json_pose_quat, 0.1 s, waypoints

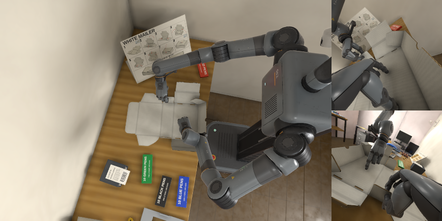R 567 -105 50, -21 12 -97, -3 99 13, 0, tips 18 37 108, 24 52 109, 6 44 65, -13 41 58. L 431 47 18, 0 -1 -100, -37 93 -1, 56, tips 16 4 124, 28 -94 125, 6 -44 73, -13 -41 66. Base. Camera 487 406 1309, 6 -33 -94, -99 -15 -1
{"right": {"position": [0.567, -0.105, 0.050], "rotation": [0.103, 0.022, -0.993, -0.061], "gripper": 0.000, "thumb": [0.018, 0.037, 0.108], "index": [0.024, 0.052, 0.109], "middle": [0.006, 0.044, 0.065], "ring": [-0.013, 0.041, 0.058]}, "left": {"position": [0.431, 0.047, 0.018], "rotation": [0.000, 0.189, -0.982, 0.006], "gripper": 0.056, "thumb": [0.016, 0.004, 0.124], "index": [0.028, -0.094, 0.125], "middle": [0.006, -0.044, 0.073], "ring": [-0.013, -0.041, 0.066]}, "base": [0.000, 0.000, 0.000]}

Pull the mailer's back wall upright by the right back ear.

{"right": {"position": [0.563, -0.102, 0.054], "rotation": [0.069, 0.023, -0.997, -0.012], "thumb": [0.022, 0.059, 0.094], "index": [0.023, 0.032, 0.093], "middle": [0.006, 0.045, 0.064], "ring": [-0.013, 0.042, 0.056]}, "left": {"position": [0.427, 0.053, -0.001], "rotation": [0.001, 0.188, -0.982, 0.000], "gripper": 0.058, "thumb": [0.017, 0.004, 0.124], "index": [0.028, -0.097, 0.125], "ring": [-0.013, -0.041, 0.064]}}
